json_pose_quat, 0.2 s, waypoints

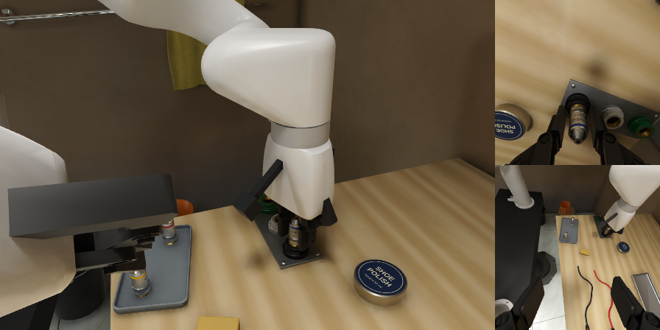R 338 -249 289, 17 71 -69, 98 -9 15, 89. L 573 23 52, 0 0 -100, -45 89 0, 35. Camera 415 -402 409, 18 86 -48, 97 -22 -4
{"right": {"position": [0.338, -0.249, 0.289], "rotation": [0.213, -0.659, -0.640, -0.334], "gripper": 0.089}, "left": {"position": [0.573, 0.023, 0.052], "rotation": [0.000, -0.231, 0.973, 0.000], "gripper": 0.035}}

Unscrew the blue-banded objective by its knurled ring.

{"left": {"rotation": [0.000, 0.012, 1.000, 0.000]}}
